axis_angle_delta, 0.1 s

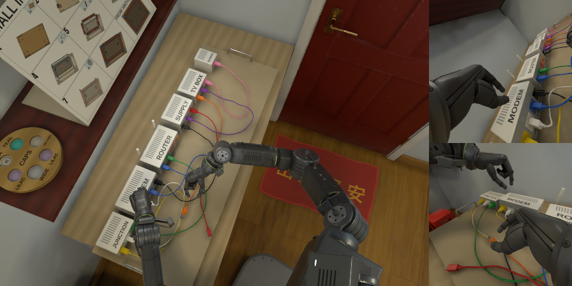R 534 -121 117, -34 61 -71, 88 48 0, 13, tips 13 22 105, 13 58 105, 5 37 62, -8 34 55, -18 33 50. L 674 -17 172, 36 -30 -88, -67 57 -47, 3, tips 13 -28 105, 13 -50 105, 5 -37 62, -8 -33 56, -18 -33 50. Base. Camera 307 168 1397, 20 -36 -91, -85 -53 3

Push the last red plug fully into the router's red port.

right position: -3.6 1.6 -1.2; rotation: 0.04 0.02 1.00 12.0; gripper: 1.3; index: 0.0 0.0 0.0; middle: 0.0 0.0 0.0; ring: 0.0 0.0 0.0; little: 0.0 0.0 0.0
left position: 0.0 0.0 0.0; thumb: 0.0 0.0 0.0; index: 0.0 0.0 0.0; middle: 0.0 0.0 0.0; ring: 0.0 0.0 0.0; little: 0.0 0.0 -0.1
base: 0.0 0.0 0.0
